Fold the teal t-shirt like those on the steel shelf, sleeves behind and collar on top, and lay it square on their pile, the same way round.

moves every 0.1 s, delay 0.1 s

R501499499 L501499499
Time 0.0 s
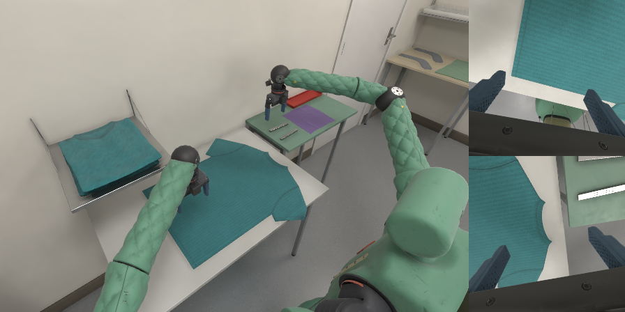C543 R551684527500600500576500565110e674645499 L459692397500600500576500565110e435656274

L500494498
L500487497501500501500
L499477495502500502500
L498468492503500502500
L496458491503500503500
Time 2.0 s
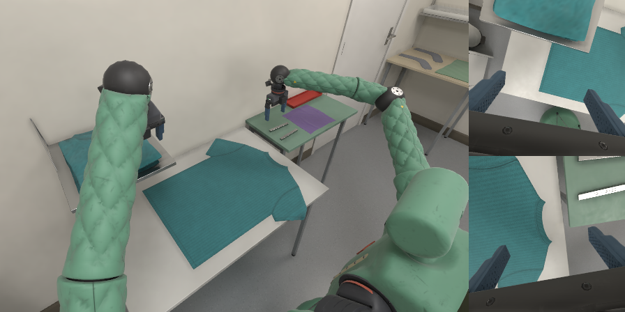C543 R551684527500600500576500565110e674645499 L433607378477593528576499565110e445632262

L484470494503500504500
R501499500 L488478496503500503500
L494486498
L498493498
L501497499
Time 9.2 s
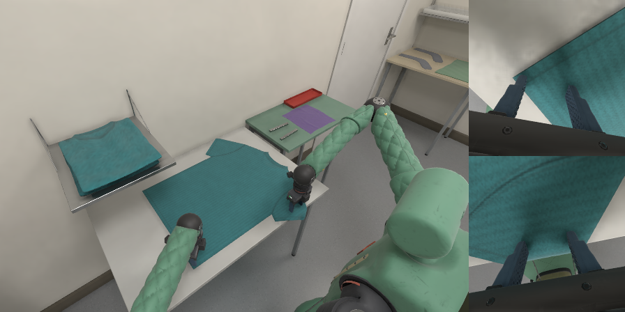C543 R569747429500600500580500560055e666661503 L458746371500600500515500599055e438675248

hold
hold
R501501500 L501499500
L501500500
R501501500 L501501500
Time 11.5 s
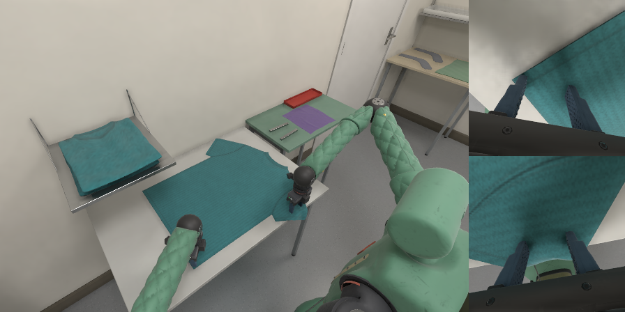C543 R569748429500600500580500560045e665662503 L458748371500600500514500599054e438676248

R501501500500500500510
hold
L501501500500500500490
R501501500500500500490 L501501501500500500490
R501501500500500500490 L502501502500500500490
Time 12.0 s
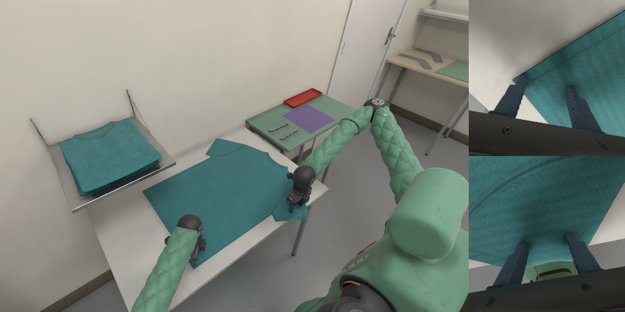C543 R569748429500600500580500560054e665662503 L458748371500600500514500599051e438676248

R501501500500500500490 L502501502500500500496
R501501500500500500490 L501501502500500500490
R501501500500500500490 L501501503
R501501500500500500490 L502501502500500500493
R501501500500500500493 L502501502
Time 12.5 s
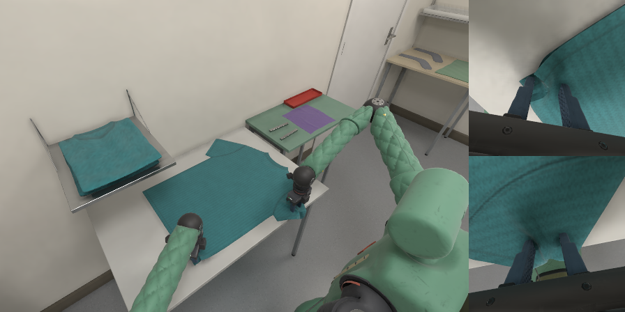C543 R569748429500600500580500560033e665662503 L459748373500600500514500599028e438676250

R502501500500500501490 L502501502500500500494
L502501503
R502501500500500500493 L502501503500500500493
L501501503
R501502500500500500494 L501501502500500500494
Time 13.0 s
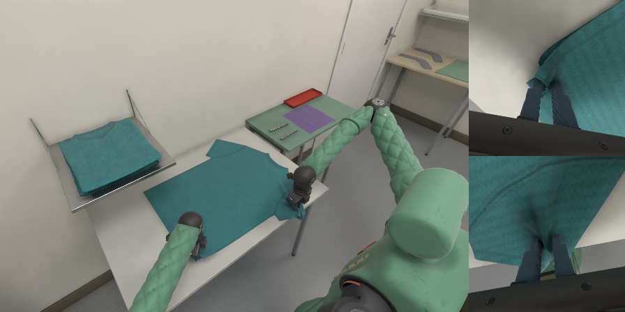C543 R569748429500600500580500560017e666662504 L459748374500600500514500599016e437675251

R501501500 L502501502
R501501500500500500495 L502501503500500500496
L502501503
L501501503
L501501502
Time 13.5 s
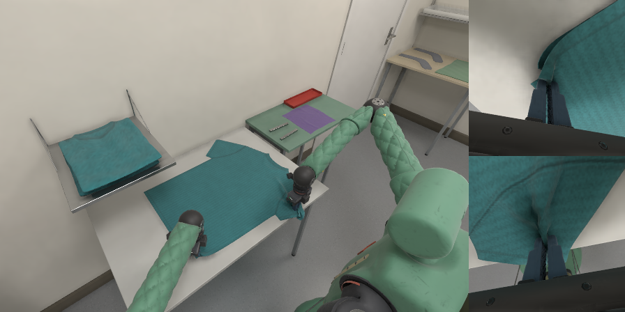C543 R569748429500600500580500560006e665662504 L459748376500600500515500599004e436675253

L501501502
hold
L501500501
hold
L501501500
hold
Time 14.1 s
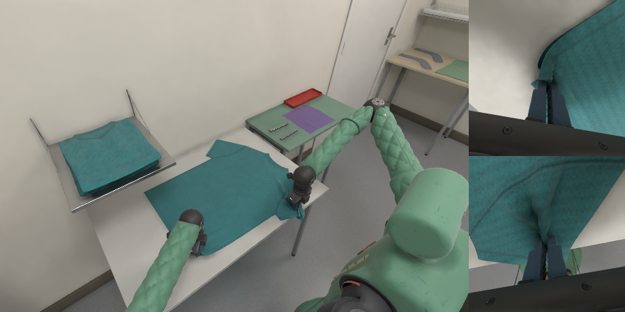C543 R569748429500600500580500560006e665662504 L459748377500600500515500599004e436675254

hold
R501499501 L501500500
R501497501499500499500 L501499500499500500500
R500493502498500499500 L501497501499500499500
R499489502498500498500 L501496501498500499500
R499487503498501498500 L500494501498500499495
R498485504497500498500 L500493502498500498500
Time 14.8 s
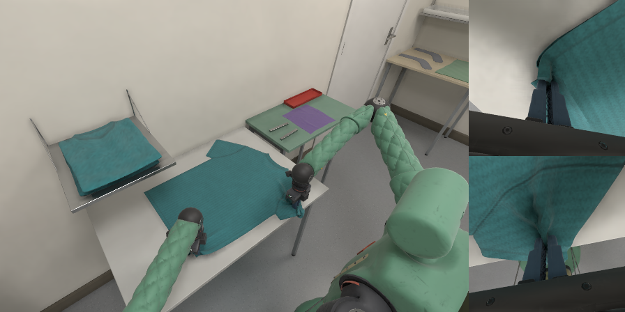C543 R568745430502600497580500560005e666661503 L459747377501600497515502599004e436675255

R497483506496500497500 L500492502497500498500
R495482508496500497500 L500491502497500498500
R493481510496500497500 L499491503497500497500
R493480511496500497500e499495499 L498492504496500497500
R492482512496500496500e496493499 L498492504496500498500
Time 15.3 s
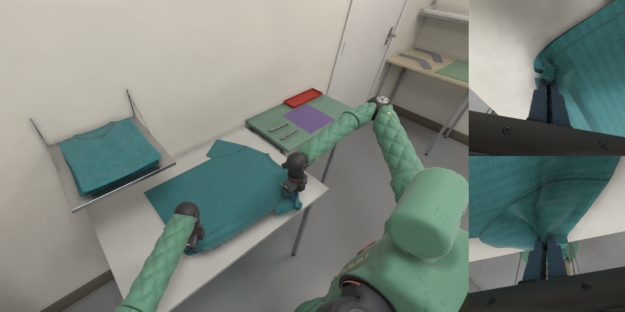C543 R565736434507599490580500560005e668659503 L458743378506600492515507599003e435673258

R491482513496500496500 L498492505496500498500
R490484514496500497500 L497493504497500498500
R489484516495500497500 L497493505497500498500
R489486516495500497500 L497493506496500498500
R488488517496500497500 L497493506496500497500
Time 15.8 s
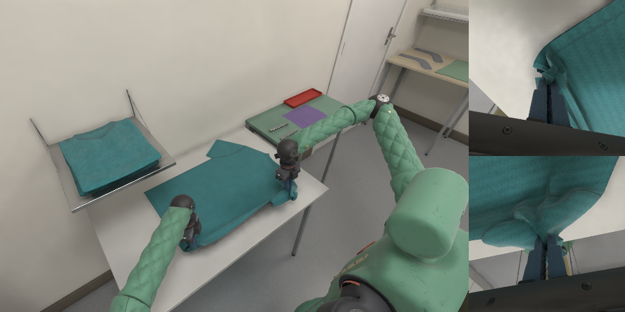C543 R559727442513597482580500560005e667656502 L456740381510598486515512598003e434671264

R487489518496500496500e486498500 L496494506497500497500
R487490518496500496500 L497495506497500498500
R487491519496500497500 L497495506496500498500
R487493520496500497500 L497495507496500498500
R486495520496500497500 L496496507497500498500
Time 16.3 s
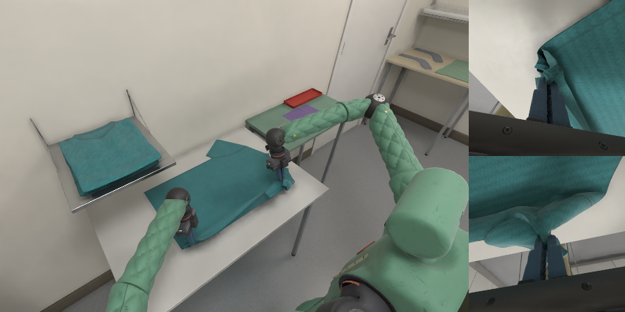C543 R551722453520594473580500560005e661657503 L453738385516596479516519597003e433670272

R486496518496500497500e483504501 L496497506497500498500e498497518
R492497511 L498498503498500498500
R499498503 L500498501
hold
hold
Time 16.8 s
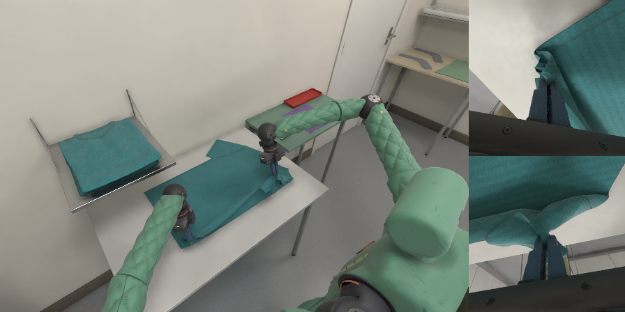C543 R547722458523592470580500560005e658657503 L452738387518595476517521596003e433669275

hold
hold
hold
hold
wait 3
R494497508498500499500 L499497502498500499500
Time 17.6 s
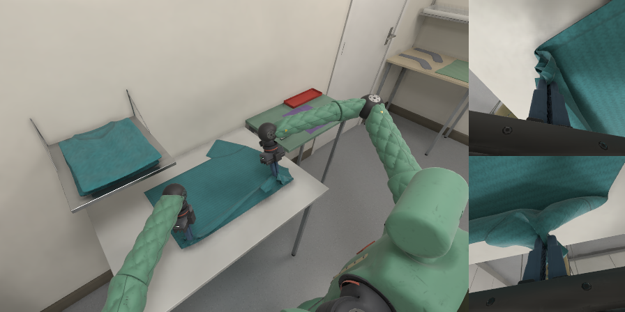C543 R547722458523593470580500560005e658657503 L452738387518595476517521596003e433669275

R488497517496500498500 L497496505497500498500
R485499520495500497500 L496497507496500498500
R486502520495500496500e478506500 L496499507496500498500
R487504519496500496500 L496499506496500498500
R487505518496501497500 L497499506497500498500
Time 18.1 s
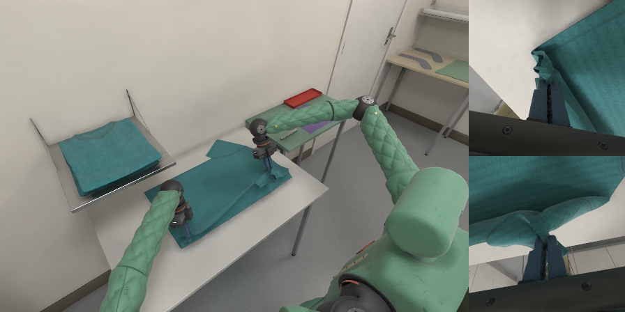C543 R540722467527589463580500560005e652659503 L450737390522593470517526595003e432668280

R488506517496500497500 L497500506497500498500
R488508517496500497500 L497501506497500497500
R489509517496500497500 L497502505496500497500
R489511516496500497500e478513499 L497502505496500498500
R490512514496500497500e476512498 L498502505497500498500
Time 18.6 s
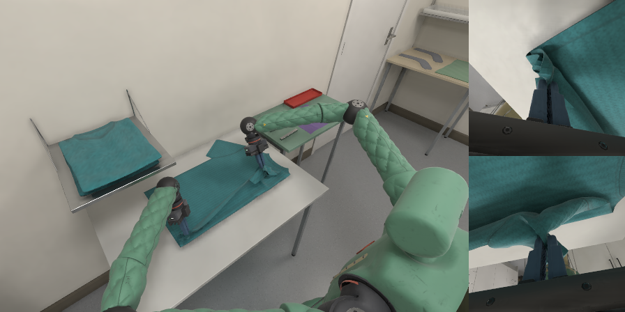C543 R533727477532583455580501560005e643664503 L447739393526590464519531593003e432669286

R491512513496500497500e478514498 L498502505497500498500
R492514512496500497500e477516498 L498503504496500498500
R493515512496500497500e478517498 L498503504496500498500
R494515510496500497500e477515497 L499504503497500497500
R495515508496500497500e478517497 L500503503497500497500
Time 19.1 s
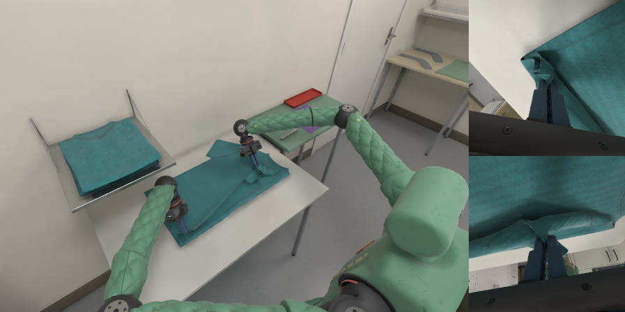C543 R528735483537577449580501559005e634670503 L446741396530586459520536591003e431670293

R496513506497500497500e480517497 L499503502497500498500
R497511505497500498500e481514497 L500502501497500499500
R498510504498500498500e483514497 L500502500498500499500
R499508503498500498500e486512497 L501501501498500499500
R500506501 L501501501
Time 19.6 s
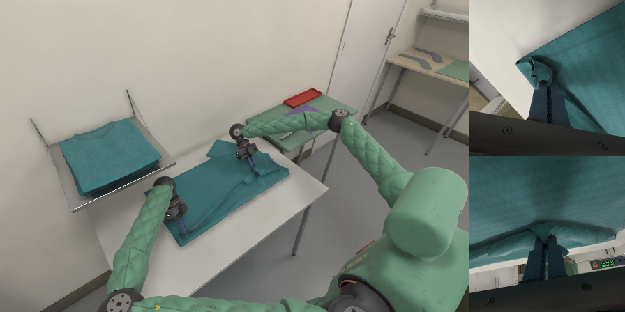C543 R526742487541572444581500559005e628675502 L445743397533583455521540589003e431671296

R501504501499500499500 L501501500499501499500
hold
R501500500 L501498500
hold
hold
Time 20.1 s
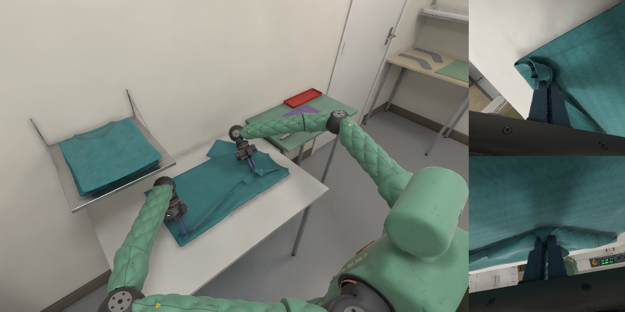C543 R525744487542571443581500559005e626677502 L445744397534582454523540589003e431672298

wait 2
R506492494 L503497498
R511485488 L504495496
R516478482 L505493494
R518474479 L506493493
R518473478e513491502 L506493493
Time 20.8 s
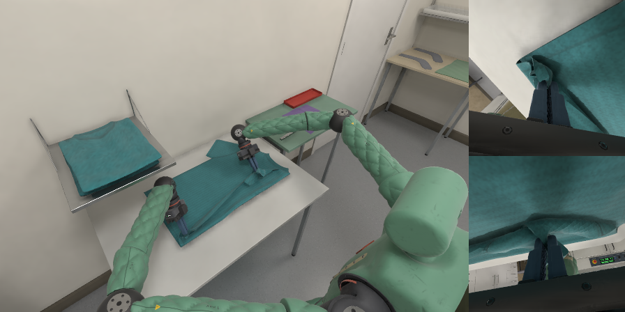C543 R529739482542571443581500559005e631674502 L446743396534582454523540589003e431671296

R518476478e511490501 L506494493
R517479479e510493501 L506494493
R517480480e510495501 L507495493
R516480480e507493500 L507494493
R516482481e507495500 L507495492e500499500
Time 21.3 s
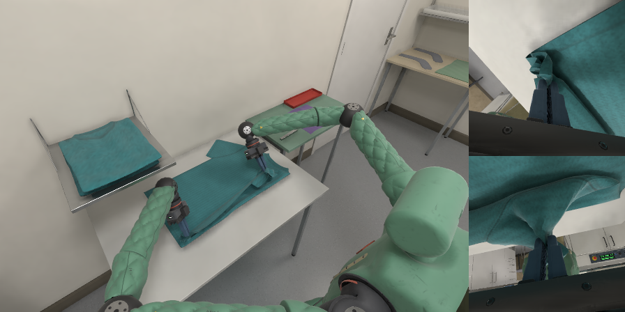C543 R538726470541571443581500559005e642666503 L449740391534582454523540589003e431671292

R515486482e506497500 L506495492
R514490483 L506495493
R514496484 L507499493
R513500485 L506500494
R513505485 L506502494
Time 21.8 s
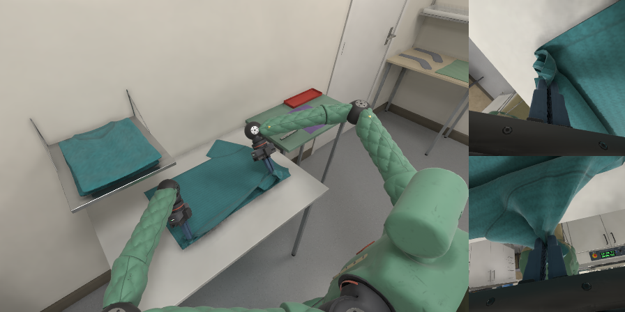C543 R545721461542571443581500559005e647665504 L452739388534582454523540589003e431670288

R511507486e500505501 L506502494
R509508490e499505501 L505502495
R506508494e498507501 L503502496
R503509499e496510501 L501502499
R498508504e491507500 L500501502
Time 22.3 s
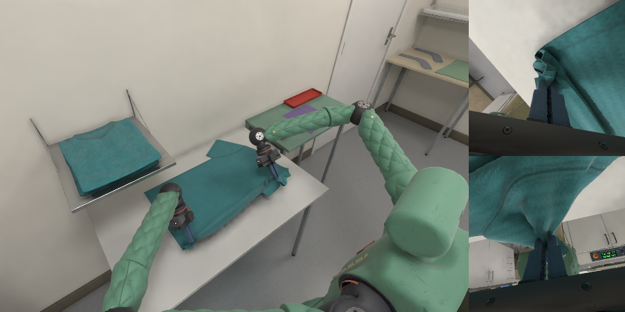C543 R549725455542571443581500559005e651666504 L454741385534582454523541589003e431671286

R494508509 L498500504
R492509512 L497500505
R490509515 L496500506
R488509516 L496501507
R488509517e482507499 L496501507
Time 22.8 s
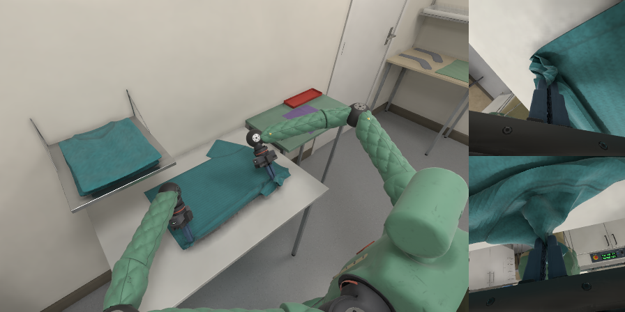C543 R546730460542571443581500559005e647669504 L452742387534582454523541589003e431671288

R489510517e483508499 L496501506
R490510516e483510499 L497500506
R489512515e480510498 L497501506
R488512516 L496501506
R488513517 L496501506
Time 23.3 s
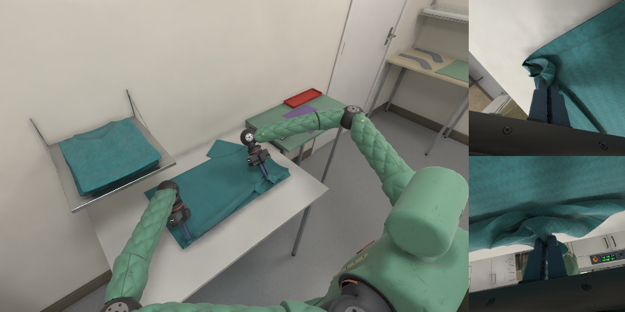C543 R539737469542571443581500559005e641672504 L450743391534582454523541589003e431671292

R488513517 L496500507
R490513515 L497500506
R493509512 L498500504
R495506508 L499499503
R497503504 L500499501
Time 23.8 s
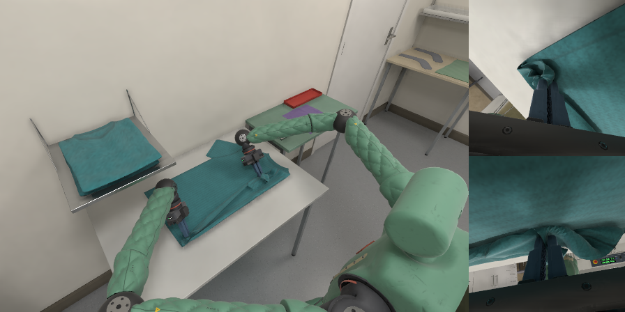C543 R533744477542571443581500559005e634677503 L447745394534582454523541589003e431672295

hold
hold
L501498500
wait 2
R499499503e491502498 L500498501e500500509
R497498506e488502499 L499498501e501498510
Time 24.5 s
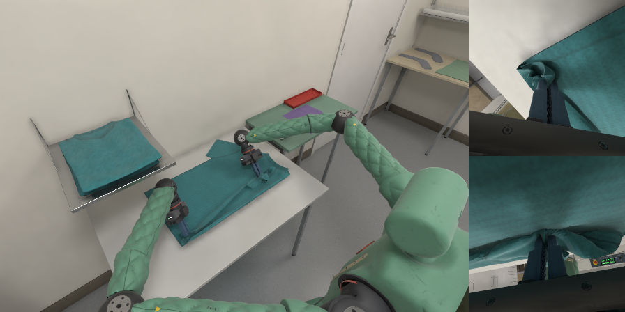C543 R532745479542571443581500559005e633677503 L447745395534582454523541589003e431672296

R495497508e486503497 L498497502e500500510
R494497509e486505497 L498498502
R494496508e486505497 L498498502
R496497507500499501506e487503497 L499498502500500500510
R498498504 L500497501500500500507
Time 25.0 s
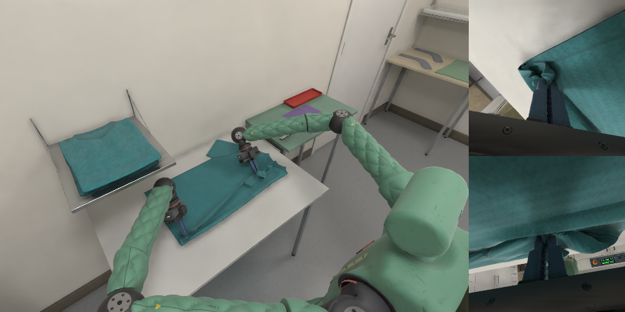C543 R528744483542571443581500559005e630677502 L445745396534582454523541589003e431671297

R500498502500500500517 L501498500500500501509
R501499501 L501498500
hold
hold
R501499500500500500511 L501498500500500500509
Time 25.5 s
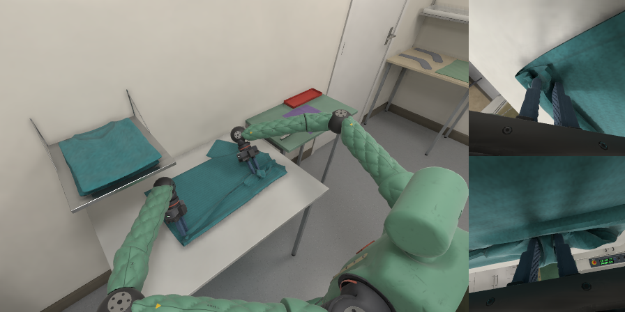C543 R528744484542571443580501560022e629676502 L445744396534582454522541589018e431671297

hold
R501498500500500500512 L501498500500500500509
hold
R501499500500500501511 L501499500500500500510
hold
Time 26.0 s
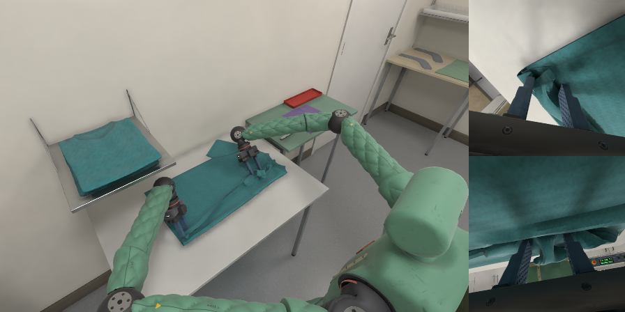C543 R528743484542571443580501560055e628676502 L445744396534582454522541589043e431671297

R500498501 L501500500
R497495504503500502500 L500497502502500502503
R495491508506500504497 L499494505504500504505
R493484511507500505500 L500489508505500504500
R491478513507500506500 L501483511506500504500
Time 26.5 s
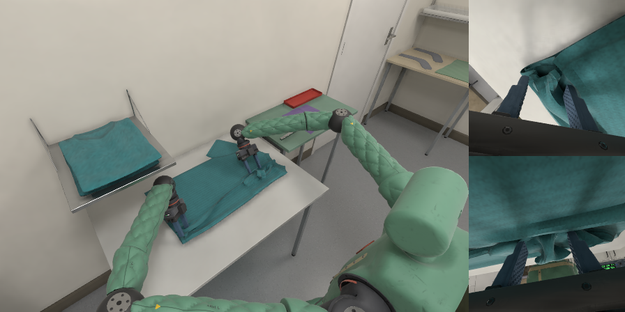C543 R526741487539575447580500560056e629675502 L444743398531585457521538590050e431671297

R490475514507500506500 L500481512506500505500
R490476515507500506500 L500481512506500505504
R491479514507500505500e491488496 L500484510506500504500
R493485510507500505500 L500488508505500504500
R497491505
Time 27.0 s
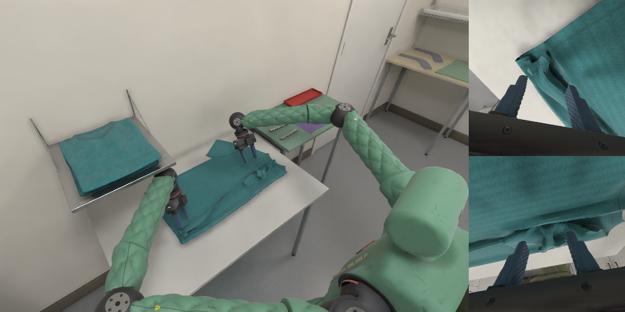C543 R520730494531585457580501560053e628667501 L444735404525591467519529594054e432667296

R500496502 L501496502
hold
hold
R503499498502500502500 L502498498502501501500
R504500496503500503500 L502498497503503502500
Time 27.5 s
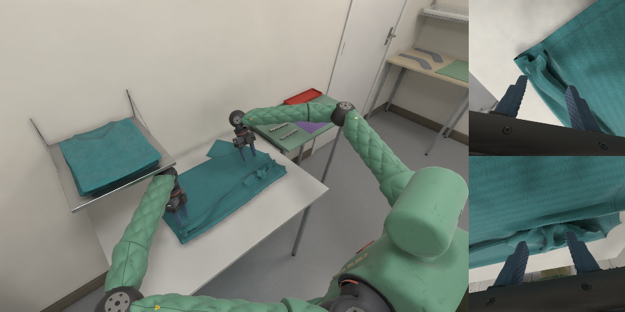C543 R519729495529587460580501560053e629665501 L444734405523592468518528594054e432666296

R506500494505500504500 L502499496504506502500e500500501
R507501493507500505500 L502500496505507503500
R509501491508500506500 L502500494506509504500
R510501490509500507500 L502500493507511504497
R510501489510500508500 L502500494507512504500
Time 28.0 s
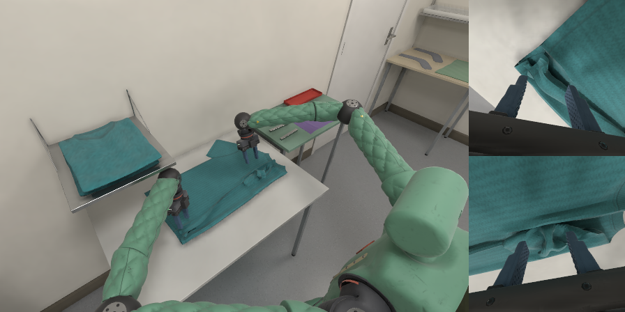C543 R522730491521593471580500560053e636663502 L444734402515596474530520593054e432666291

R510502489510500509497e515494501 L502500493507512504500
R510502490510500508500e515495501 L503501494507511504500
R510501490510501508500e515496501 L502501493508511505500
R510501489510500508500e514498501 L502500494508512505500
R510501490510500508500e513499501 L502500494507512504500
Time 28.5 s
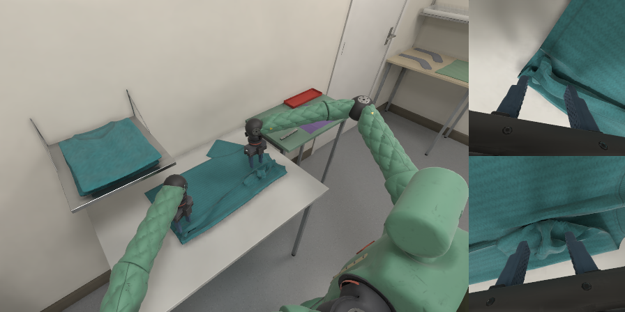C543 R527732486507599489580501560050e647658503 L444735399502599487548511587051e432667281

R510501490510500508500e513499501 L503499494507512504497
R510501490510500508497e512497500 L503499494508511504500
R511501489510500508500e511499500 L503500494508511504500
R510500489510500508500 L503500494508512505497
R510501489510500508500 L503499494508512505500
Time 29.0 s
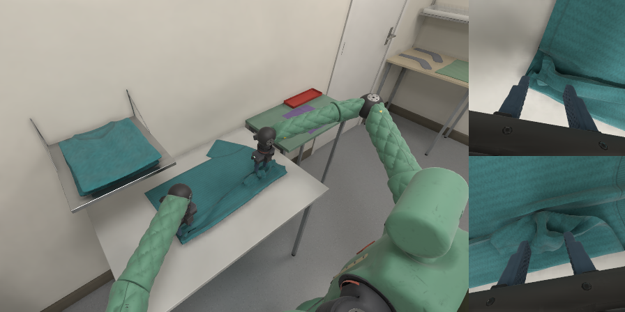C543 R532733480493599509580501560047e657656502 L445736396494600501565503576047e433669271

R510501490510500508500 L503500494507511504500
R509500491509500507500 L503500495506510504500
R508500493508500506500 L502499496506509503500
R506499494506500504500 L503499497505506502500
R505499495504500503500 L502499498503504502500
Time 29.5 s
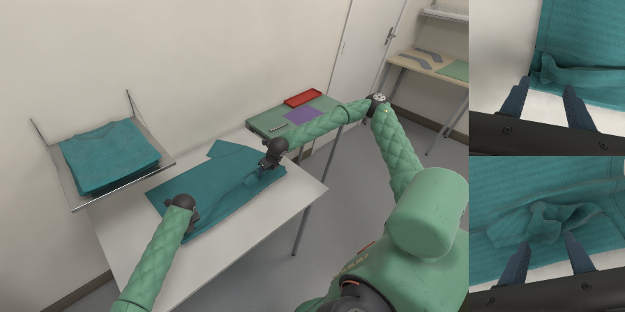C543 R536734475481595525580500560047e663655502 L446736393489598515578500562047e435673261

hold
L501498500
hold
hold
R501503500 L501501499
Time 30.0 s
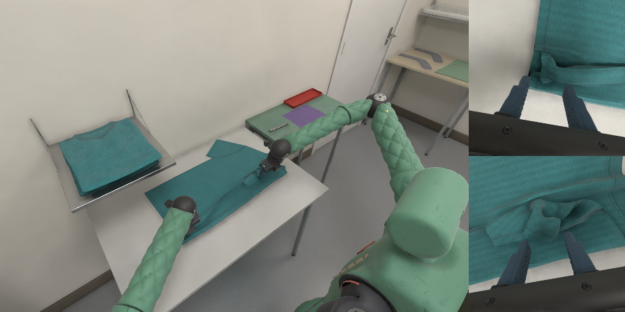C543 R537734474479594528580500560047e664655502 L446737393488598517580500560047e435673259

R501508501 L501505500500500500497
R500512502e493505501 L500508500e498500506
R500514502 L500510501
R500514501 L501510501
R500514501 L501510500
